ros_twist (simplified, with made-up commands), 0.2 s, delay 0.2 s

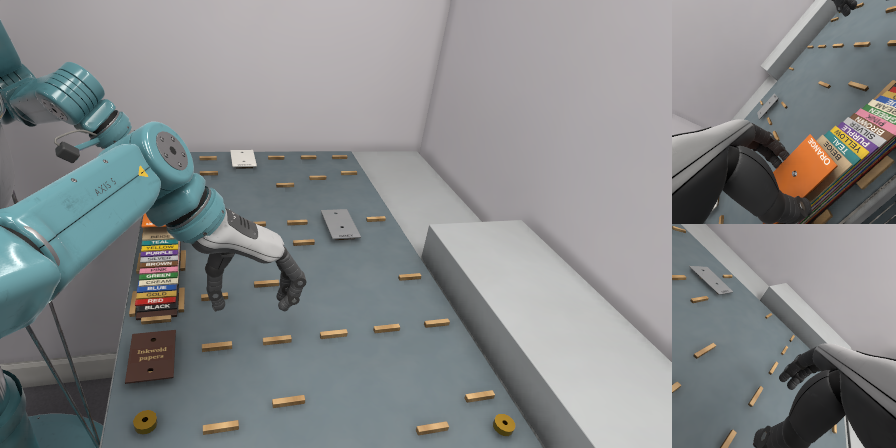R 461 -162 104, 0 0 -100, 100 0 0, 65, tips 16 7 124, 22 87 126, 4 87 125. L 335 126 78, 2 8 -100, -100 0 -2, 52, tips 16 -14 125, 21 -80 125, 5 -81 125. Base. Camera 413 -629 512, 26 81 -52, 97 -24 10

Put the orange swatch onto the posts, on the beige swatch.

right_twist: {linear: {x: 0.000, y: 0.000, z: 0.000}, angular: {x: 0.00, y: 0.00, z: 0.00}}
right_gripper: {position: 0.065}
right_thumb: {thumb_x: 0.000, thumb_y: 0.000, thumb_z: 0.000}
right_index: {index_x: 0.000, index_y: 0.000, index_z: 0.000}
right_middle: {middle_x: 0.000, middle_y: 0.000, middle_z: 0.000}
left_twist: {linear: {x: 0.000, y: 0.000, z: -0.027}, angular: {x: 0.00, y: 0.00, z: 0.00}}
left_gripper: {position: 0.037}
left_thumb: {thumb_x: 0.000, thumb_y: 0.000, thumb_z: 0.000}
left_index: {index_x: 0.000, index_y: 0.000, index_z: 0.000}
left_middle: {middle_x: 0.000, middle_y: 0.000, middle_z: 0.000}
cmd_vel: {linear: {x: 0.000, y: 0.000}, angular: {z: 0.00}}
